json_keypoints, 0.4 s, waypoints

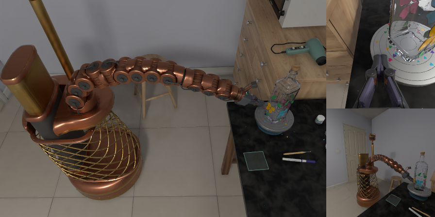R 985 -84 80, 87 -2 -49, -2 -100 0, 0. Camera 581 -910 1087, -6 63 -78, 100 2 -7
{"arm": {"points": [880.2, -82.5, 138.4, 985.0, -74.3, 79.7, 984.7, -94.3, 79.7]}}

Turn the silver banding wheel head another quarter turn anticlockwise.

{"arm": {"points": [859.5, -107.8, 136.1, 963.8, -99.5, 76.6, 963.5, -119.5, 76.7]}}
